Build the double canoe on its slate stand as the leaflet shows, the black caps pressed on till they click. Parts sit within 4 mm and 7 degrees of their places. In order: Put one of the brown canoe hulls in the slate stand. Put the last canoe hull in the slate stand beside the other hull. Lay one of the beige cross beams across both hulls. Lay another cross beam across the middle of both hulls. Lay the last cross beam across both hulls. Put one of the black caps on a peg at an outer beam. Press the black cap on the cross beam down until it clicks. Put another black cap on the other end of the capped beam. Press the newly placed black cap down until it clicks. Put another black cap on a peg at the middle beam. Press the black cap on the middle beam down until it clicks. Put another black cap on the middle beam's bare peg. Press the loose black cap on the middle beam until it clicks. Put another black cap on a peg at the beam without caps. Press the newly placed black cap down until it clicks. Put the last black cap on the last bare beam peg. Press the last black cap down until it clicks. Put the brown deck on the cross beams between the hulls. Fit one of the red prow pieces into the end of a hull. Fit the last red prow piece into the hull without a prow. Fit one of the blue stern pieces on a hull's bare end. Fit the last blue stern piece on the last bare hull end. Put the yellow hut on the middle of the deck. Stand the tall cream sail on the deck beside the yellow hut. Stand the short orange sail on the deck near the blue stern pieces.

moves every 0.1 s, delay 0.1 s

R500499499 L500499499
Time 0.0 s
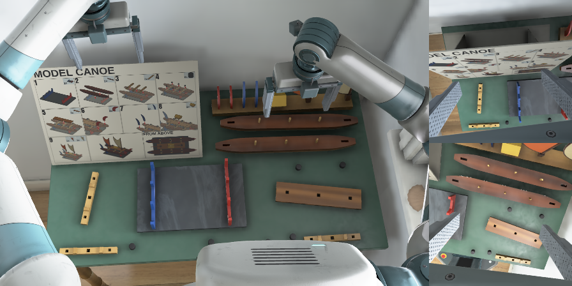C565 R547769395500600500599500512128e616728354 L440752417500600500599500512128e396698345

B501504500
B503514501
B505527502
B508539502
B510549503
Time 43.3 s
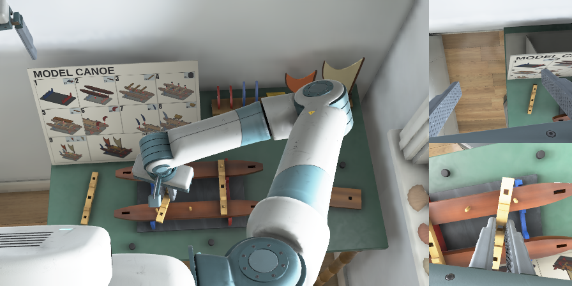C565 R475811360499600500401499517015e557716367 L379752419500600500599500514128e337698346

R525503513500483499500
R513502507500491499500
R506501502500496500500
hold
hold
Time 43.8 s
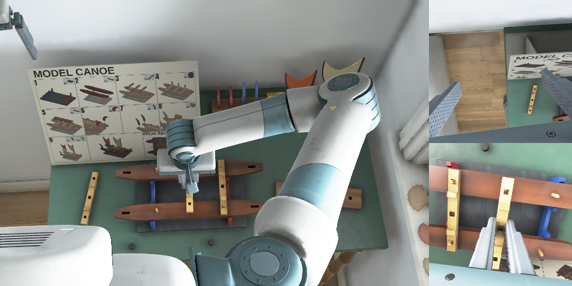C565 R484812365500600500400500496015e562713366 L379752419500600500599500514128e337698346

hold
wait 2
R499499499
hold
R499499499
hold
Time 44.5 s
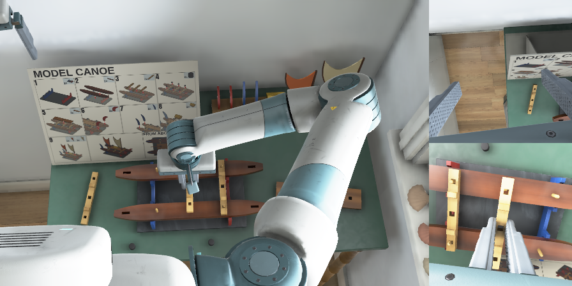C565 R483812364500600500400500496015e562713366 L379752419500600500599500514128e337698346

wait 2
R500504499
R500508499
R501511498501500500500
R501511499
R501511499
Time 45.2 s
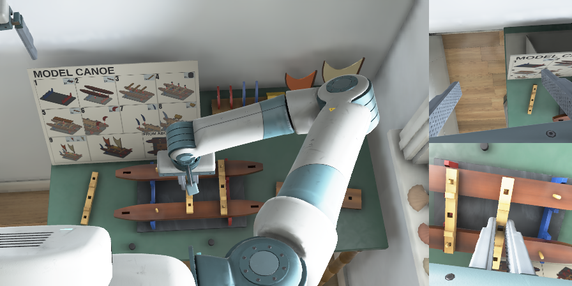C565 R483815364500600500400500496015e561715365 L379752419500600500599500514128e337698346

R500511499
R500511499
R500511499
hold
R500503499
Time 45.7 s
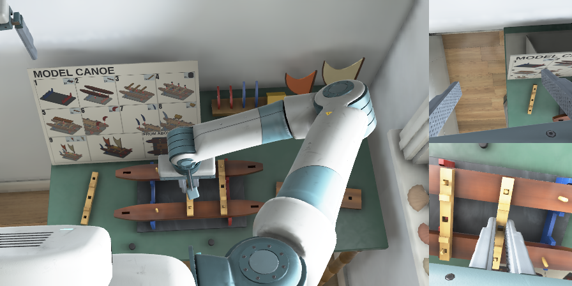C565 R483820364500600500400500496015e560718364 L379752419500600500599500514128e337698346

hold
hold
R500500499500500500515
hold
hold
hold
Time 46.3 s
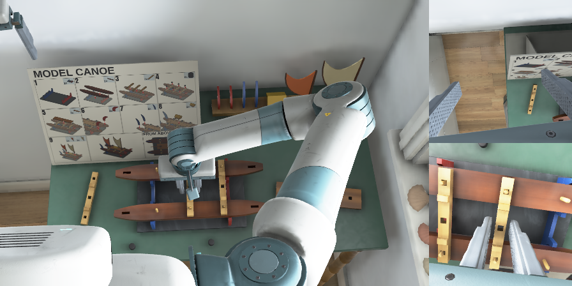C565 R483821364500600500400500496030e560718364 L379752419500600500599500514128e337698346

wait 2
R500491499
R498483499
R491477499
R481479499500501500500e485491511
R466488499500502500500e468500514
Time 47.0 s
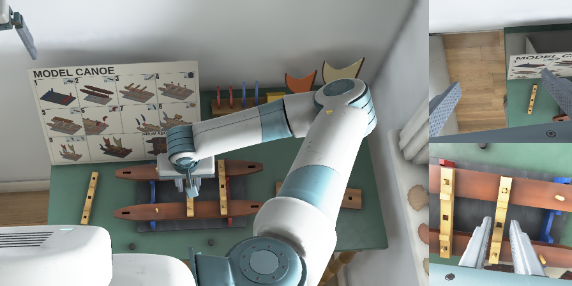C565 R482816364500600500400500496030e559715366 L379752419500600500599500514128e337698346

R452498499500503500500e454509515
R442506498500504500500
R438511498500505500500
R437513498500505500500
R438516498500504500500
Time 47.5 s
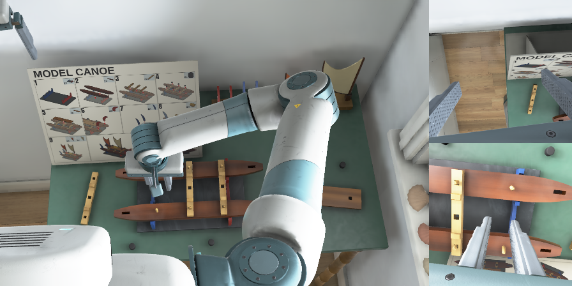C565 R459817364500600500400500502030e536721372 L379753419500600500599500514128e337698346

R439517498500504500500
R439519499501504501500
R439520499501504501500
R441520499501504501500
R446519498500504501500
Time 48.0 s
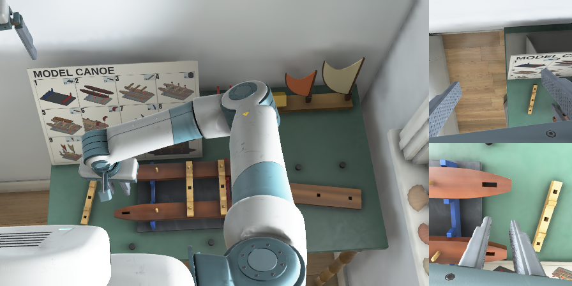C565 R432825364500600500400500508030e509730369 L379752419500600500599500514128e337698346

R453517499
R466514499501502500500
R478510499501502500500
R489505499
hold
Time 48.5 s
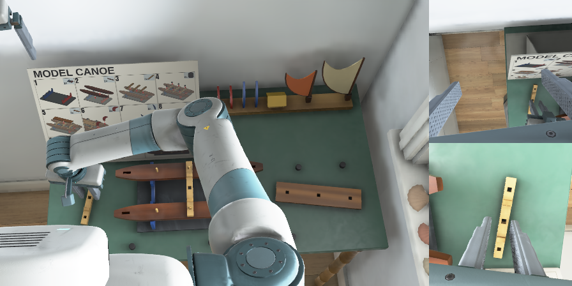C565 R415832364501600500401501512030e494734364 L379753419500600500599500514128e337698346

hold
hold
hold
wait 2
R502499500
R503499500
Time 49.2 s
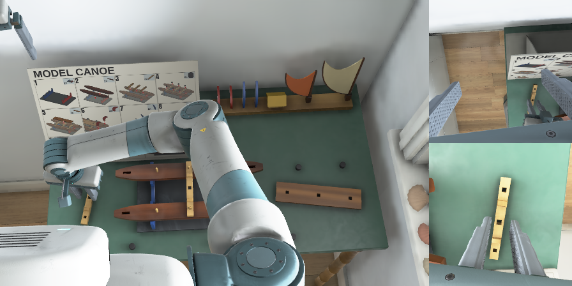C565 R414832364500600500401500513030e494734364 L379752419500600500599500514128e337698346

hold
hold
hold
R501506499
R501513499
R501517499
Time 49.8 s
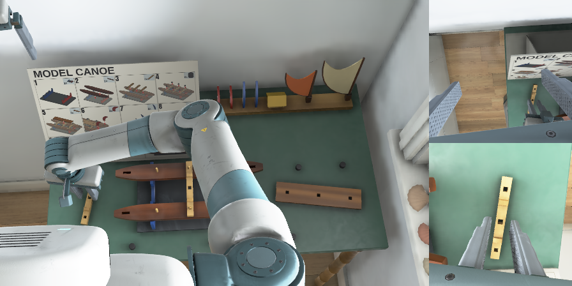C565 R415834364500600500401500513030e494735363 L379752419500600500599500514128e337698346

R501515499
R502510499
hold
hold
hold
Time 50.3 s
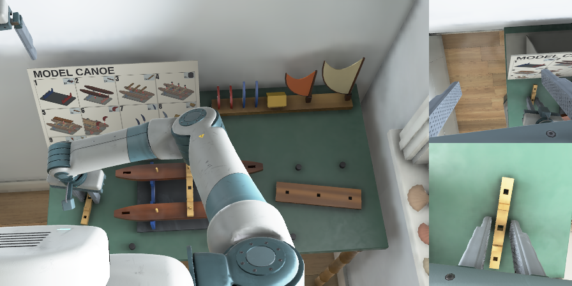C565 R415839364500600500401500513030e493738362 L379752419500600500599500514128e337698346

hold
R501499499500500501470
hold
hold
hold
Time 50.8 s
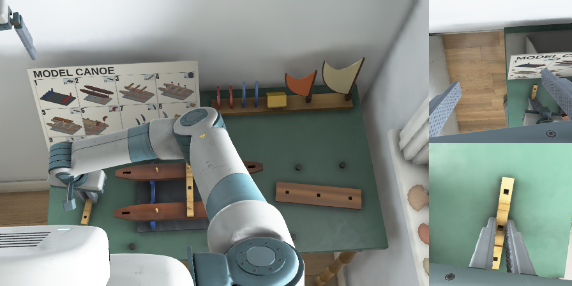C565 R415839364500600500401500513015e494738362 L379752419500600500599500514128e337698346

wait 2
R502492500e499493504
R505482500500499500500
R513469500
R523459498500498500500
R535455499500497500500
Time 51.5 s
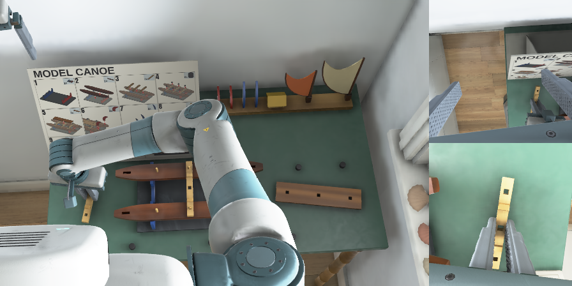C565 R418830364499600500401499511015e499732366 L379753419500600500599500514128e337698346

R544456498500496500500
R552463498499495499500
R557470498499494499500
R561479498499494499500
R563485498499494500500
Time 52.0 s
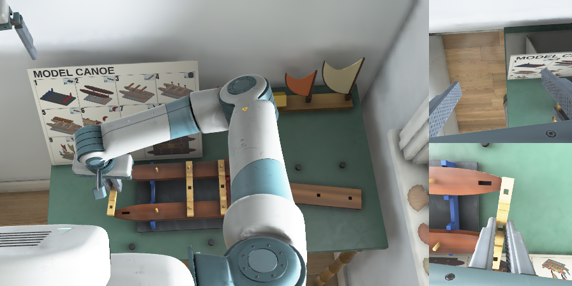C565 R440815364499600501400499504015e522723373 L379752419500600500599500514128e337698346

R559489498500494500500
R552491498500495500500
R538495498500496499500
R526499499
R514500499
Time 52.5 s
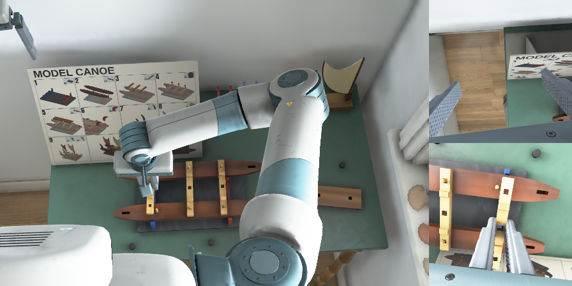C565 R461812363499600500400499497015e541718372 L379752419500600500599500514128e337698346

R506500499
hold
hold
R500504499
R501508499
R501511499
